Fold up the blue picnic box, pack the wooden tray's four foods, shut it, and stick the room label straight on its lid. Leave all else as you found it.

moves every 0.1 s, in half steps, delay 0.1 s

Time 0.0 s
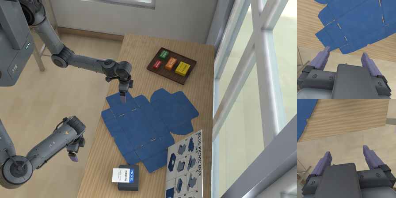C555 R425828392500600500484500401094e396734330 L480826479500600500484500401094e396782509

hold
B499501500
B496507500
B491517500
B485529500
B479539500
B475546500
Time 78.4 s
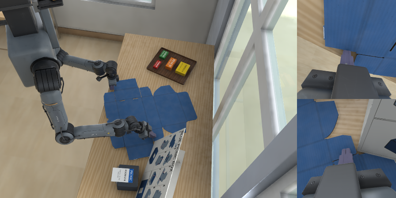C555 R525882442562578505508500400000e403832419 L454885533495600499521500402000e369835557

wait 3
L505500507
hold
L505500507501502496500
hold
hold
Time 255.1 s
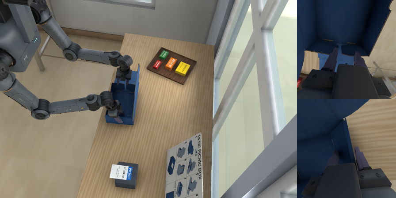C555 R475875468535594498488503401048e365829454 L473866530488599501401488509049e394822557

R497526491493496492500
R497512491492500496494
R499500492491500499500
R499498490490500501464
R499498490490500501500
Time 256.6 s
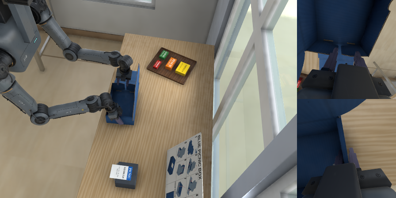C555 R475880464539591487491489401019e366828445 L473866529488599501401488509049e394822557

R496534499492502503500
R494532500492500503510
R494538500492500503509
R496536501
R497536503
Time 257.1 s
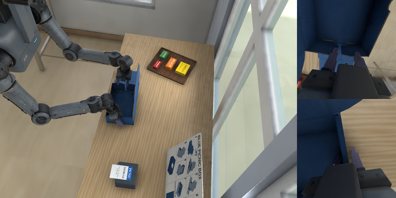C555 R475882464537592485491487401029e368827445 L473866529488599501401488509049e394822557

R497536503
hold
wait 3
R499522504498500494473 L493512492
R499510504 L493508486
R499508503 L492488488
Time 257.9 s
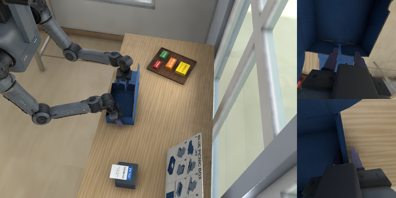C555 R475882464536592485492487401028e368827445 L473866528488599501401488509048e395821556

L495468498500496500461
L502466512499484496500
L506480523498474494500e491508516
L504496530496468495500
L507500532496466495500
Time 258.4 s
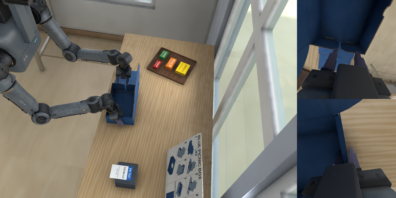C555 R475882464537592487491489401018e368827446 L473861531490600498401490495048e393823558

L504502530498466494500
L504504530497466492500
L507504532497466492500
L507504532498466494500
L507504532495466493500
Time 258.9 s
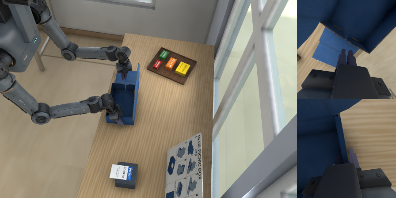C555 R475882464537592487491490401018e367827446 L475861538497600493406495466008e390825561

L506506534495466493500
L506508534498466494500
L508508535498466494500
R496512501490500497500 L507510538497466492500
L507512538497466492500
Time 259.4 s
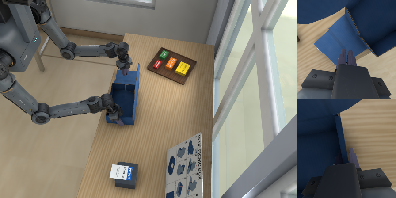C555 R475882464537592487491490401018e367828446 L478862547506599491422499438008e386828565

L508514540497468492500
L509518543496468495500
L510522545496466495500
L510524547497466492500
L509528550497466492500
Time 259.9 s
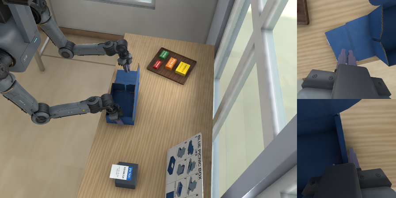C555 R475882464537592487491490401018e367828446 L481866558515598491446500416008e383829569

L510528552497466492500
L511526549498466494500
L511526549498466494500
L512526551497466492500
L508526548497468492500
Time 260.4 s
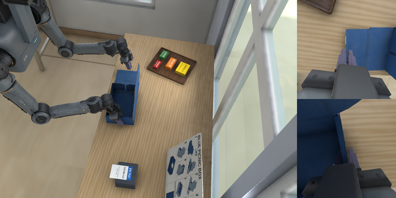C555 R475882464537592487491490401018e367828446 L484873572524597495475501403008e381831572

L504516528499482496500
L500506511500494500500
hold
hold
hold
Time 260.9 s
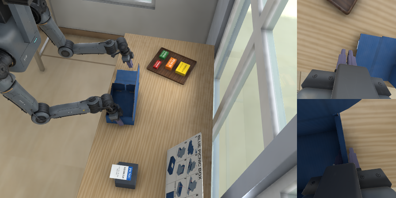C555 R475882464537592487491490401018e367828446 L486876578528596497490500400008e381831573

hold
hold
L494502502
hold
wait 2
L494526489500500500492
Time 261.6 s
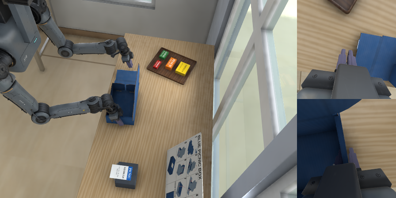C555 R475882464537592488491490401018e367828446 L485877578528596497490500400008e380831573

L493546479
L491536474500498500500
L495508474
L496480478498500501500
L495462480496500499509
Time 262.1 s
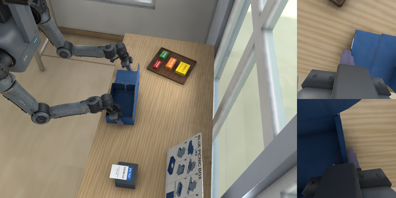C555 R475882464537592487491490401018e367828446 L484881572528596497491499400000e379831571

L496454476494500500500
L495452474494500502532
L495448468492500501500
L495446462487500500540
L494442453485500499540
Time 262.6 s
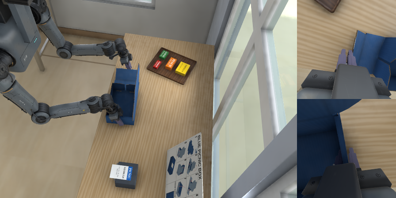C555 R475882464537592488491490401018e367828446 L484869565527596491491494401015e379831570

L492440448482496496540
L487446445482486491540
L483458445483476489540
L479474446486472490527
L478490449486470490500
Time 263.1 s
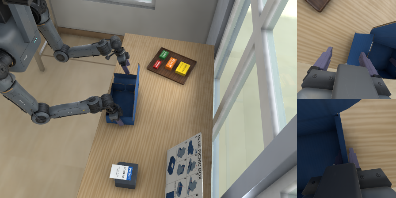C555 R475882464537592488491490401018e367828446 L481855551536591481503479402087e377831563

L478502449487468492500
L476510445487470494500
L478516444487472494500
L479520446488476496500
L488514466493488498500
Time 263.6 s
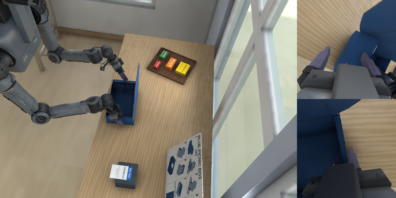C555 R475882464537592488491490401018e367828446 L475857534549585482530464411093e365833561

L494506489e495502510
Le499504526
L497504503
L496514489500498500500e499504515
L494526470499496503489e500502513
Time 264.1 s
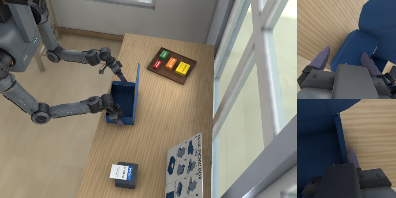C555 R475882464537592488491490401018e367828446 L475858532549585482531463412093e364834564

L496536472501500504500
L500542477507506502483
L504540486514514504500
L508530493522520507482
L510524499524524508500
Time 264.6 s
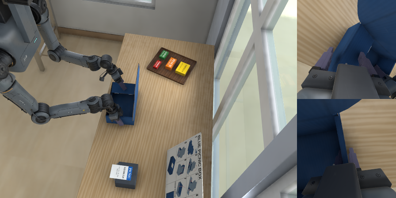C555 R475882464537592488491490401018e367827446 L475867526546587485527470408072e366834565

L511522500524526507495
L508520499522528507500
L509520501522528507493
L509522501520528508500
L509524501520528508487
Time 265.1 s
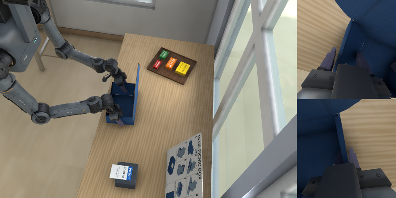C555 R475882464537592488491490401018e367827446 L479872525537593493503492400060e377831569

L506530504513520500500
L501534510507510491493
L497526510506502492500
L499510509507500495494
L499502509508500497500
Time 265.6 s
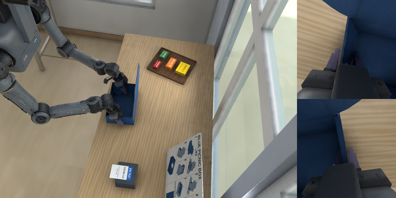C555 R475882464537592488491490401018e367827446 L480879526539592498491502400036e381831573

L500500513510500499464
L499500515510500499500
L500498511510500499500
L498500505513500500500
L498500507515500499500
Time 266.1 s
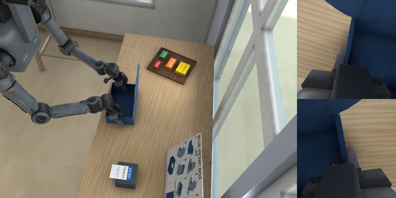C555 R475882464537592488491490401018e367827446 L480878529540592503491508401016e382830575

L498500507
hold
L499500504508498499500
hold
hold
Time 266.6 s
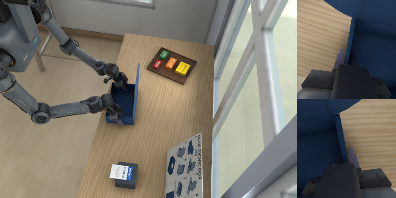C555 R475882464537592488491490401018e367827446 L480879530540591506491510401016e384830577

hold
hold
hold
L499510503508500499505
L497520503
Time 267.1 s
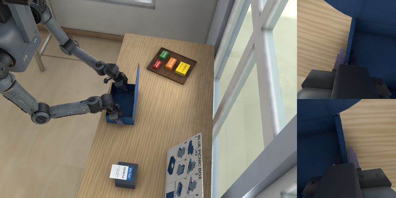C555 R475882464537592488491490401018e367827446 L481879530540591506491510401016e384830577

L497528503
L498534505
L495540504
L495540504509500501510
L492540503
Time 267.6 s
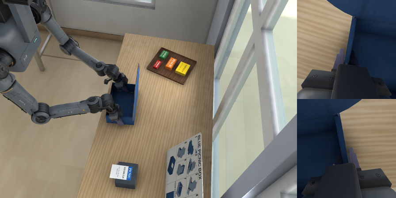C555 R475882464537592488491490401018e367827446 L481881530540591506491511401028e384829576

L494540502
hold
hold
hold
R496508499490500497511 L497528503
R497506499 L497518503
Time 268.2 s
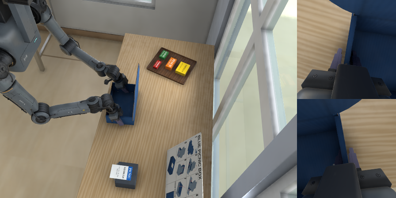C555 R475882464537592488491490401018e367827446 L481882530538592507490512401028e384829576

R497504499 L497508503
R497498499490498497518 L498500501502498495507
R499486504498498501500 L498488494496498499500
R500472513510500503509 L498474488489498504516
R503462514512502504500 L499464485487498507500
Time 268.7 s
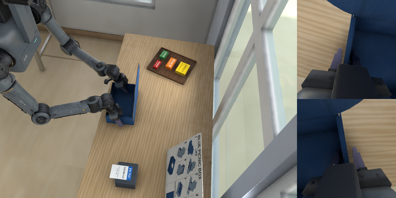C555 R475881464537592487492489401036e368827446 L480880529538592506491511401028e385829576

R504460511511500507509 L502460487491500510526
R502460512510500511500 L500458487493500511500
R503462514508500512500 L500460489493500511500
R501476508505500507500 L500476494496500508500
hold
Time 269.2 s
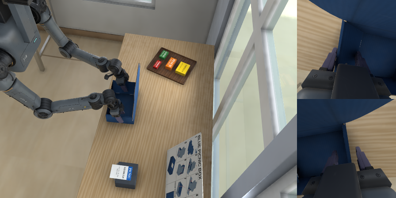C555 R475869468529596497492500400054e371826455 L480869526529596497491500400054e385828568

hold
hold
hold
R503500501
L502502499
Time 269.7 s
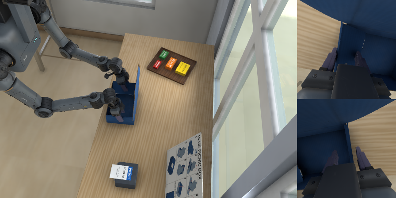C555 R475869468528596497492500400054e371826455 L480868526528596497491500400054e385828568

L504502499
hold
hold
hold
L503512497499500498506
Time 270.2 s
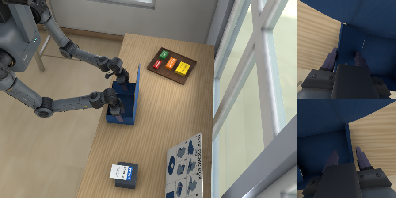C555 R475869468528596497492500400054e371826455 L480869525528596497491500400054e386828568

L506524494501502496504
L504534499499502492500
L501540504499500490492
L498538507498500488500
L499532509499500485481
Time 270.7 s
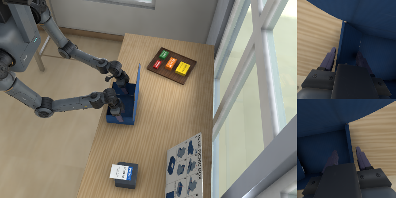C555 R475869468528596497492500400054e371826455 L481875525534594496490500400057e383829568

L501518508503500490500
L500504506507500495493
L503498508510500499500
L503498508510500499490
L503498508508500499490
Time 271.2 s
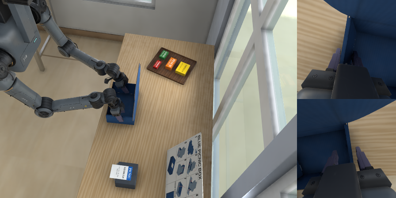C555 R475869468528596497492500400054e371826455 L482878528540592502490506401025e383830574

L499500509508500499490
L499500509510500499490
L501500508510500499491
L503500508506500500491
L501502504504500501491
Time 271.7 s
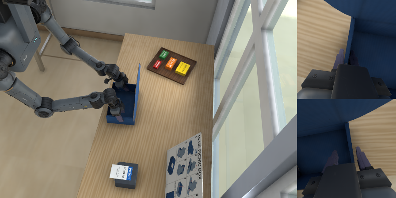C555 R475869468528596497492500400054e371826455 L482878529541591508490513401018e386829576

hold
L496504501504500501492
L498504501506500500492
L499504503506500500492
hold
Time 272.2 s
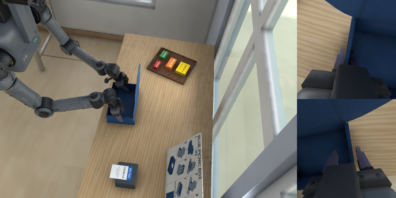C555 R475869468528596497492500400054e371826455 L482878530540591506490511401016e385829576

hold
hold
L501514504508500499505
L503524503
L503528503508498499500
L501534504
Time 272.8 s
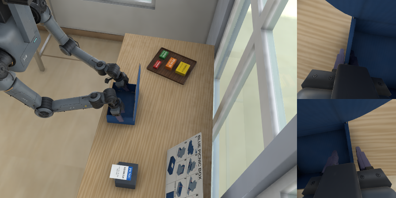C555 R475869468528596497492500400054e371826455 L482879530540591505490510401016e384829575

L499538504509500501505
L497538503509500501510
L499544503508500499509
L499542503
R499500496 L498542501
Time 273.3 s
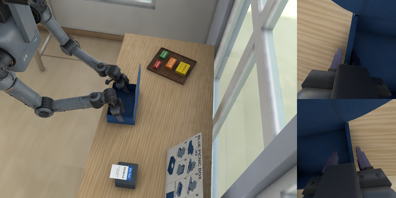C555 R475869469528596498492500400054e371826455 L482882530539592507490512401028e385829575

hold
hold
hold
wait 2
L500530500
L500518500
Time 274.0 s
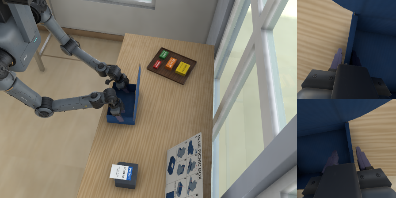C555 R475869468528596498492500400054e371826455 L482882530538592508490512401027e386829574

L502508499
L501496497501500496508
L501484491495500498500
L502470487488498502517
L500462487487498507500
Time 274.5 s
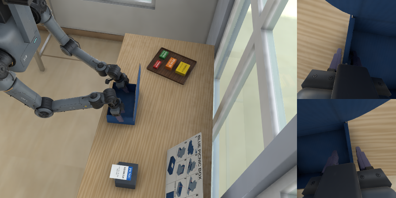C555 R475869468528596497492500400054e371826455 L482878528537593504490508401044e385829573

L500460487489500510510
L500460487492500513500
L500462487494500513500
L499476492496500508500
hold
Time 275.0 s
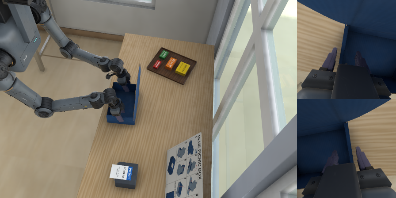C555 R475869468528596497492500400054e371826455 L482868525528596497490500401054e387828567

hold
hold
R500470500 L503472501
R497444497500502500461 L500444506500500500540
R478446480499502498500 L490446531502500499500
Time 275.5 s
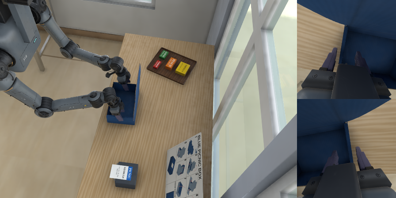C555 R475864468528596497492500400054e371826455 L482864526528596497490500400054e387827567

R452464460497504499500 L475466562504500501500
R429484444495506498500 L463486583507500502500
R424492440493506498500 L462494592507500502500
R424494436493506498500 L464496596506500500500
R424494436494506496500 L466498595508500499500
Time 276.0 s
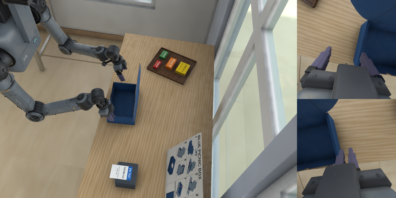C555 R460857455530595492487496401015e359831451 L474857545528596502490505401093e382830578

R424496436494506496500 L464498596509498501500
R425494437493506498500 L461498594509498501500
R425494437493506498500 L464496596508500499500
R428494441495506498500 L464496596508500499500
R455498463e457504505 L463498594507500502500
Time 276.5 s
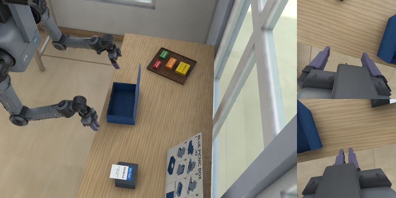C555 R439855438533593486482491402015e338835447 L464856571528596509490512401094e368833590

R487500488497502499500e488502502 L466498595507500502500
Re501500497 L468494596508500499500
L466494595508500499500
L461498594508500499500
L465498589508498499500
